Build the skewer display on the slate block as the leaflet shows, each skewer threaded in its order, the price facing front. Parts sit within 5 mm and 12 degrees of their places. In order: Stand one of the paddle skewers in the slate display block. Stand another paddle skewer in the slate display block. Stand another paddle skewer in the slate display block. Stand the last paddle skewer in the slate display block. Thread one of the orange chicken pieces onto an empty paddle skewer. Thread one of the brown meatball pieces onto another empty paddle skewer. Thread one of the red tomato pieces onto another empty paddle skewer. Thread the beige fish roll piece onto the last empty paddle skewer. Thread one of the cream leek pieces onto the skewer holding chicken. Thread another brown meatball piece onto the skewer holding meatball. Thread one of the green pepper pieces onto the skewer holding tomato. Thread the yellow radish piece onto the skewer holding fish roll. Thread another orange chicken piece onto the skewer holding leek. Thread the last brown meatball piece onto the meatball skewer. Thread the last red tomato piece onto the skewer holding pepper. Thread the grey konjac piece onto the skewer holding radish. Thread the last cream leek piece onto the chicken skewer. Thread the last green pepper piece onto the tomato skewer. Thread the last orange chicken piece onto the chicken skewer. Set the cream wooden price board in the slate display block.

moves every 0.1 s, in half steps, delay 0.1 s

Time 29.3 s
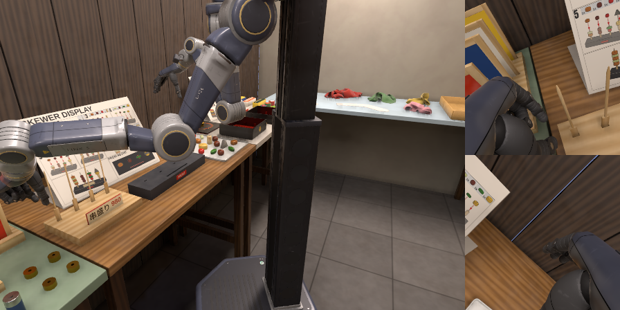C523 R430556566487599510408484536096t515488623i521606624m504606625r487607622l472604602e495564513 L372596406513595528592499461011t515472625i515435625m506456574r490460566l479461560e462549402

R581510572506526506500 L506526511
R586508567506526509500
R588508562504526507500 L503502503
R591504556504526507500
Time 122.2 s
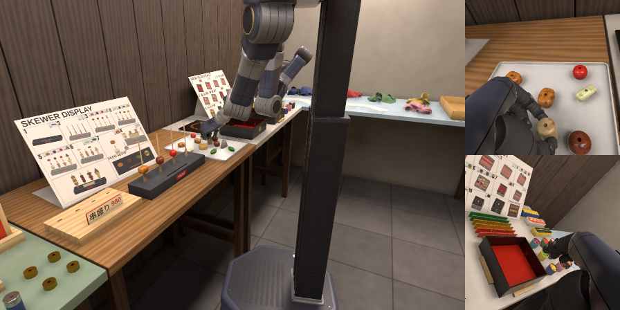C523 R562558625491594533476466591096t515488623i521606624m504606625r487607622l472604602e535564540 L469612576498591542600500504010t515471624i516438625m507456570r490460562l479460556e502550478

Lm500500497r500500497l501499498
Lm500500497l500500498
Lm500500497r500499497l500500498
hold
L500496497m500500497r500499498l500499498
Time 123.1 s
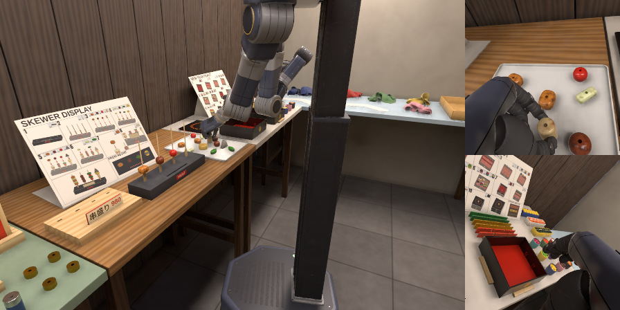C523 R562558625491594533476466591096t515488623i521606624m504606625r487607622l472604602e535564540 L469609575498591542600500504010t515471624i516438625m507456563r490459557l478459551e501551477

L493434467500494500500
L488430448500490500500r500498499
L484434432500490500500
L482440422500490500500
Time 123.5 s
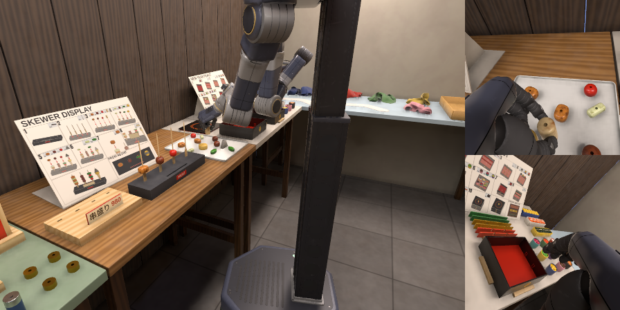C523 R562558625491594533476466591096t515488623i521606624m504606625r487607622l472604602e535564540 L467596569496591542600500509010t516471624i516437626m507455562r490458556l478458551e501554471

L481444418500490500500
L480446416500490500500
L478448415499490501500
L478450415499490501500
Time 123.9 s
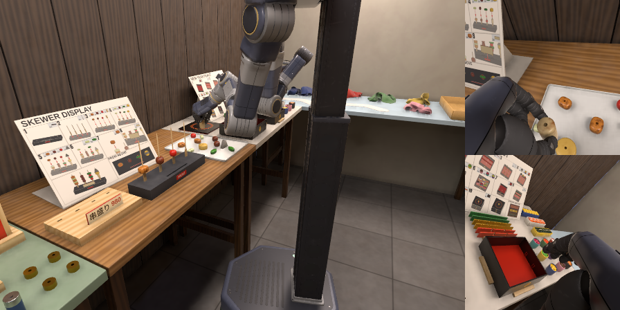C523 R562558625491594533476466591096t515488623i521606624m504606625r487607622l472604602e535564540 L462582550493590542599500517010t516471624i516437626m507455562r490457556l478458551e504560457

L480452414500490500500
L478452412500492500500
L477452413500492500500
L475454415499490501500
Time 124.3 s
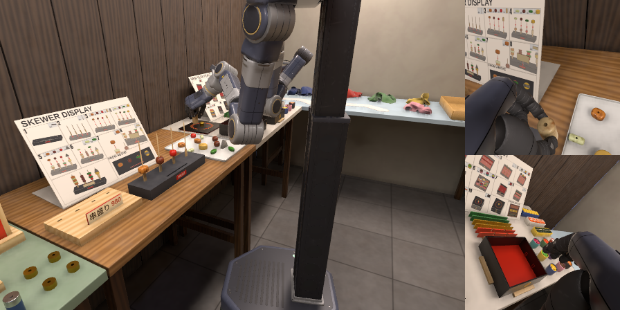C523 R562558625491594533476466591096t515488623i521606624m504606625r487607622l472604602e535564540 L457571531490590542597500523010t516471624i516437626m507455562r490457556l478458551e508562448

L478460421499490501500
L481468432500492500500
L485478450
L492488469500498500500
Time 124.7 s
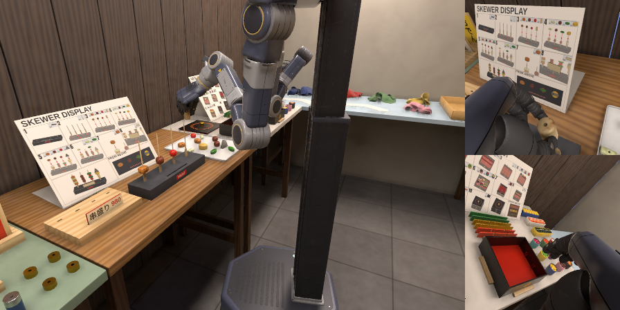C523 R562558625491594533476466591096t515488623i521606624m504606625r487607622l472604602e535564540 L452564517488590541596500529010t516471624i516437626m507455562r490457556l478458551e510563444

L497494486
hold
L501498499
hold
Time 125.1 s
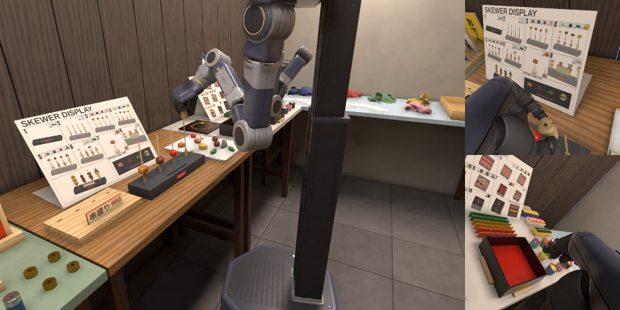C523 R562558625491594533476466591096t515488623i521606624m504606625r487607622l472604602e535564540 L451562513487591541595500530010t516471624i516437626m507455562r490457556l478458551e511563443

L501500499
L500502503499498501500
L498502510
L496504518499500501500
L493506521499502504500
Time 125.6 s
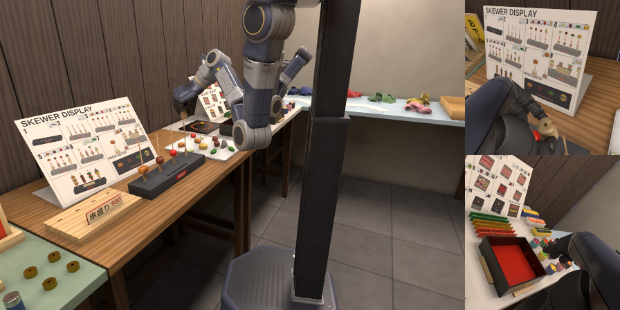C523 R562558625491594533476466591096t515488623i521606624m504606625r487607622l472604602e535564540 L450563514486591540595501531010t516471624i516437626m507455562r490457556l478458551e510563445

L493504518
L497502511
L501504504
L501508499
